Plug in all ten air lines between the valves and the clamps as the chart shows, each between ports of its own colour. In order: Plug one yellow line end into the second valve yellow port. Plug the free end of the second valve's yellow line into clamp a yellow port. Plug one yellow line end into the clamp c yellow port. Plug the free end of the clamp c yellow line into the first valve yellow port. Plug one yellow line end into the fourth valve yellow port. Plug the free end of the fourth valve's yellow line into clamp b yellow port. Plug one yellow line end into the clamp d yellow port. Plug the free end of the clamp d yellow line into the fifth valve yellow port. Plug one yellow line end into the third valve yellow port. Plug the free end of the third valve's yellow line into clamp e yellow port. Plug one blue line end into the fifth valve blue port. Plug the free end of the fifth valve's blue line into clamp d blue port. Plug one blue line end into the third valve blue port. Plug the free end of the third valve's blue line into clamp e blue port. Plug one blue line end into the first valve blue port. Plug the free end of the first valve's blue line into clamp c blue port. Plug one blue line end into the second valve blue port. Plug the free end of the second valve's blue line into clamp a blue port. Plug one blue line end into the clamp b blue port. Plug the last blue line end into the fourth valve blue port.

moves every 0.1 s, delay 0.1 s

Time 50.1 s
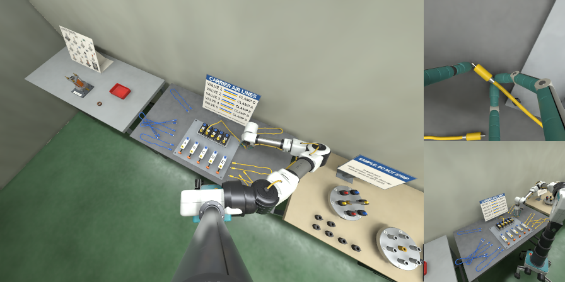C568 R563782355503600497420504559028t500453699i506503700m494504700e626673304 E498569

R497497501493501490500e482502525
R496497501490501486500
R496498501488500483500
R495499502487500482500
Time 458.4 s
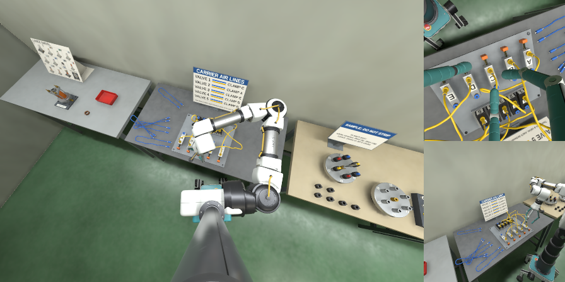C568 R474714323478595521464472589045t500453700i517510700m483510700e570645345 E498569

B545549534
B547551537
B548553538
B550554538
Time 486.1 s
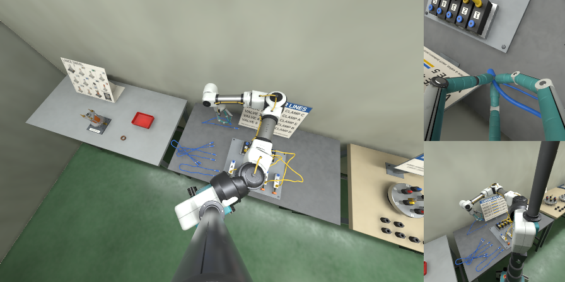C568 R531735385544588480420548536002t500491699i506504700m495504699e576650361 E472569

R558479469504485514500
R560489468503486513500t500515494i480488491m519488491
R561494468503486513500t500517493i478486489m521487489
R561497468502486513500t500518493m522486489
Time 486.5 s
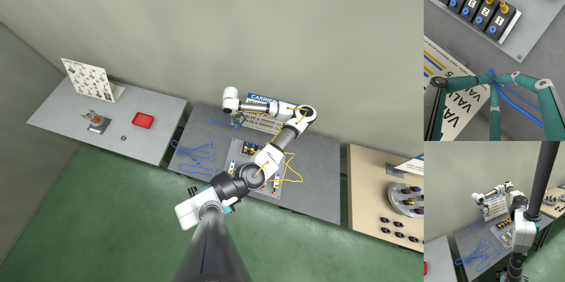C568 R552729374529595493407530520002t500491699i506504700m495504699e610651335 E472569

R561498468502486513500
R562497468501487513500i477486489e548519399
R562497468501487512500t500516494i479487490m520487490e536521399
R562498469500487513500t500518493i477486489m522486489
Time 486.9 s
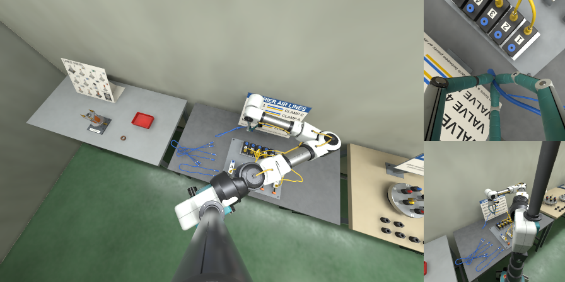C568 R572729364514599498401514505002t500491699i506504700m495504699e627657302 E472569

R562499469499486513500
R562499470499486513500e507516414
R562499470499486513500e500516426
R562498471498486513500e496516440
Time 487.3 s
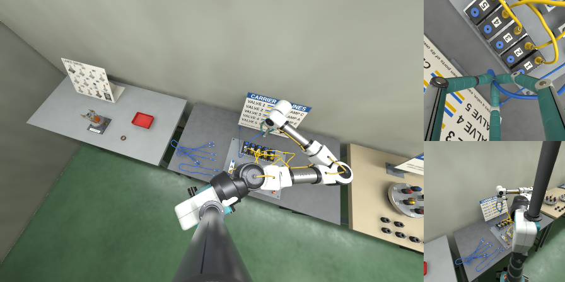C568 R590729356500600499400500491002t500491699i506504700m495504699e631661278 E472569

R561499471497486512500
R556506474497487511500
R548514477497489510500
R533524485498492507500
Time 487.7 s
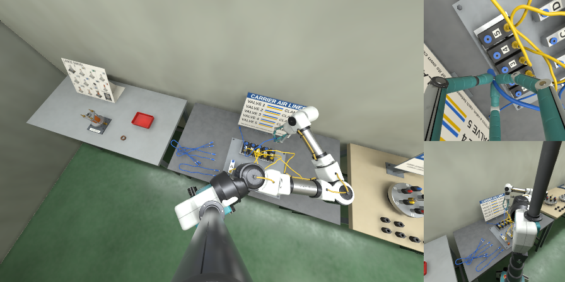C568 R612731345484599494405483474002t500491699i505504700m495504699e629665258 E472569

R517531491t500512496i484489493m515490493
R507532494
R503528492t500512495
R504522488
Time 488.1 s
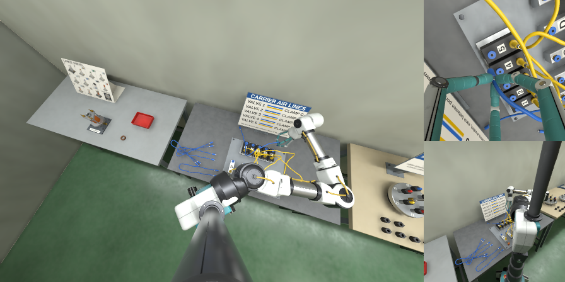C568 R617741342481598492407479471003t500491699i506504700m495504699e628666255 E472569

R504516486
R502509489
hold
hold
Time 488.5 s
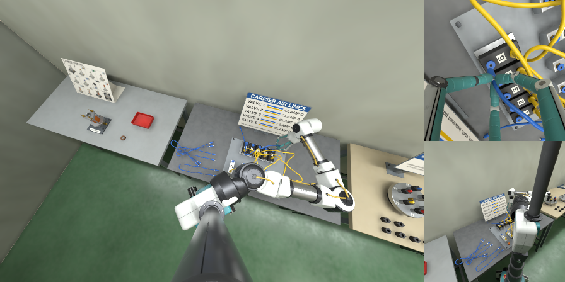C568 R618746339481598492407480471003t500490699i506504700m495504699e627666252 E472569

R499499500
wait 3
R498499501
hold
hold
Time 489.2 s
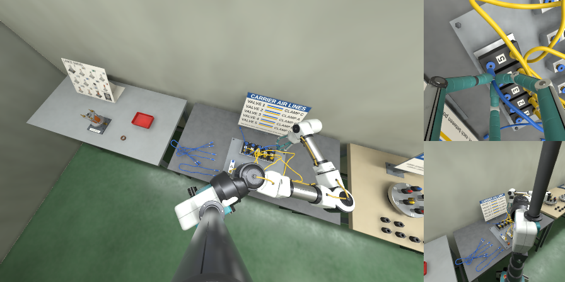C568 R618746339481598492407480471003t500490699i506504700m495504699e628666252 E472569

hold
R496505500502500502500
R494512499503500504500
R493517498503501505500
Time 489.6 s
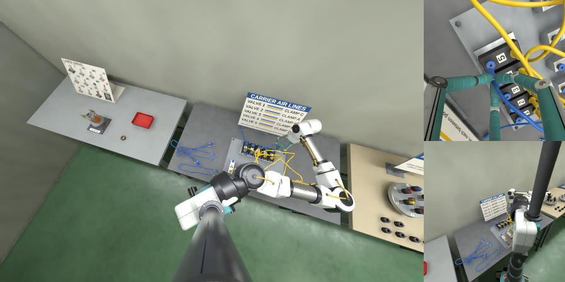C568 R617748339480598494407479470003t500490699i506504700m495504699e627666251 E472569

R494518498503501505500e497512496
R495516499502501504500e497513497
R496513499
R497509500501500501500
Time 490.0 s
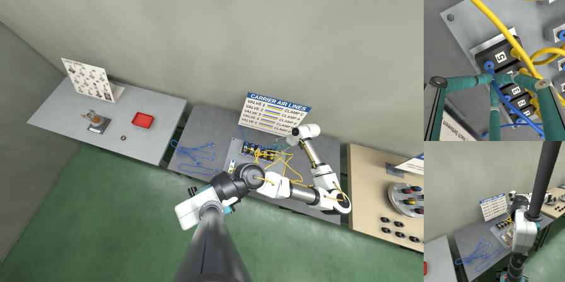C568 R615754338475597497408475471003t500490699i505504700m495504699e626670249 E472569

R498508500
R499507500
R499507500
Rt500515495i482489491m518489491
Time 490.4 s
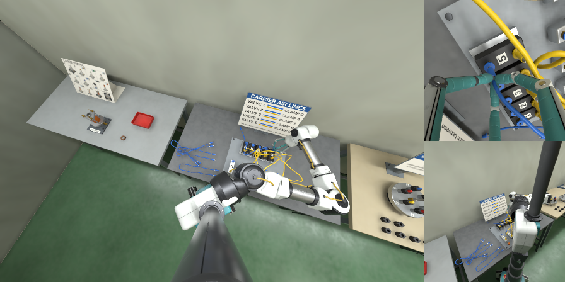C568 R616756339474597497408475470003t500491699i505504699m495504699e626671249 E472569

R498504500t500516494i480487490m520488490
Rt500518493i478486489m522486489
hold
hold
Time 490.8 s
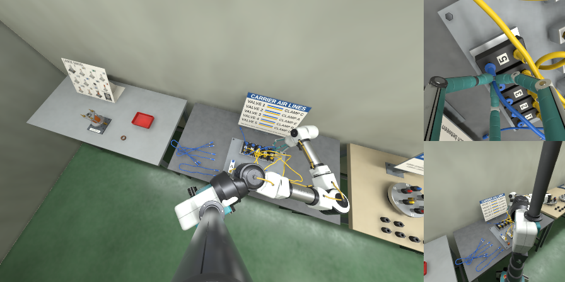C568 R616757339474597497408475470002t500491699i505504699m495504699e626671250 E472569

R498504499
R498506498
R498507498
R498507497
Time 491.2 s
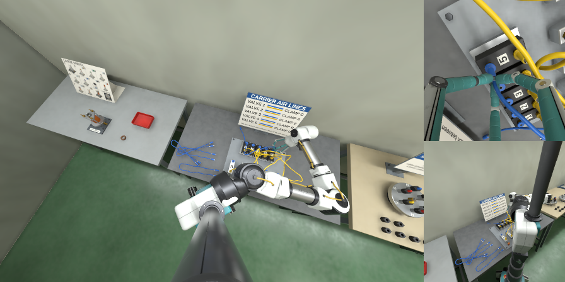C568 R616757339475597498408475470002t500491698i505504699m495504699e627671250 E472569

hold
hold
R498504499
hold
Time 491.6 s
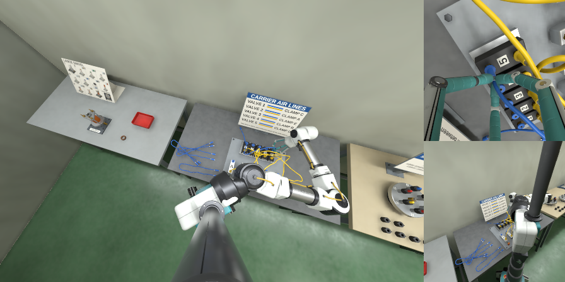C568 R616758339475597498408475470002t500491698i505504699m495504699e626671249 E472569

hold
R498505499
R498506499e503494507
R497507499e504490507
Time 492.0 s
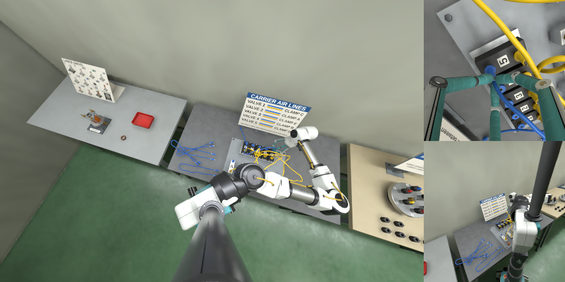C568 R616758339475597498408475470002t500491698i505505699m495504699e627670250 E472569

R497508499e504489507
Re503493507
hold
hold
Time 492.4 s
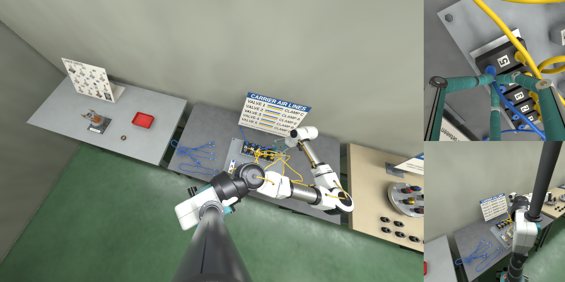C568 R617758339475597498408475470002t500492698i505505699m495505699e628666251 E472569

hold
R497504499
R497500500
R497498500
R497495501
